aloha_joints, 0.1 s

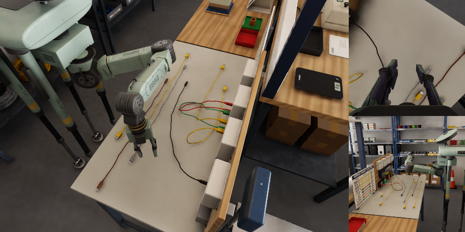R joints -33 102 74 119 -97 -92 -30, 630 -216 911, 19 -10 -98, -83 -55 -11, 46. Torso joints 590. Base. Camera 882 -548 1664, -23 56 -79, 92 38 0
[-0.577, 1.779, 1.295, 2.068, -1.694, -1.598, -0.531, 0.38, 0.590, 0.000, 0.000, 0.000]

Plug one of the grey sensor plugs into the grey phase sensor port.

[-0.606, 1.752, 1.252, 2.166, -1.718, -1.603, -0.455, 0.38, 0.589, 0.000, 0.000, 0.000]
